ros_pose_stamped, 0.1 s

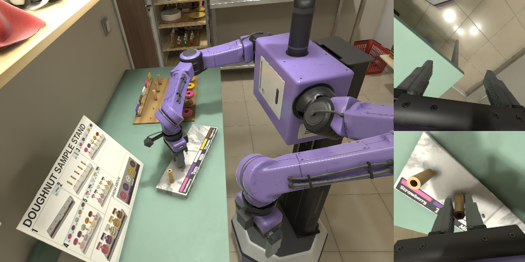R 486 50 61, -1 0 -100, 35 -94 0, 23. L 334 440 171, 0 0 -100, -34 94 0, 94. Base. Camera 472 741 780, -7 -76 -65, -98 18 -10
right_pose: {position: {x: 0.4864, y: 0.0504, z: 0.0615}, orientation: {x: -0.984, y: -0.178, z: 0.003, w: 0.001}}
right_gripper: {position: 0.0233}
left_pose: {position: {x: 0.3342, y: 0.4401, z: 0.1712}, orientation: {x: 0.175, y: -0.985, z: -0.001, w: 0.000}}
left_gripper: {position: 0.0940}
base: {forward: 0.0000, left: 0.0000, turn_left: 0.000}

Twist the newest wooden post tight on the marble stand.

right_pose: {position: {x: 0.4864, y: 0.0501, z: 0.0607}, orientation: {x: -0.979, y: -0.204, z: 0.003, w: 0.000}}
left_pose: {position: {x: 0.3342, y: 0.4401, z: 0.1708}, orientation: {x: 0.174, y: -0.985, z: -0.001, w: 0.001}}
